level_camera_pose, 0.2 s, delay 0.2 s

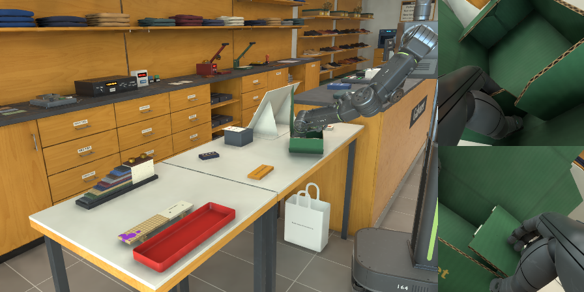R 517 487 1819, -33 94 -2, -91 -31 28, 49, tips 12 9 104, 17 72 105, 3 70 104, -10 67 102, -23 68 92. L 387 557 1649, -1 100 3, -7 3 -100, 0, tips 10 -31 104, 17 -41 105, 3 -42 104, -10 -41 102, -23 -40 91. Base. Camera 1372, -1 31 95, 100 3 0
R629622705467594498409469528049t500500500i500500500m500500500r500500500l500500500 L597639662499600503493503400000t500500500i500500500m500500500r500500500l500500500 B500500500

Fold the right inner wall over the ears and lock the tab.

R629623705474596497407476527047t501502500m500501501 L597643662500600503493503400000t504485495i500509496m501503499r500501499l500501500
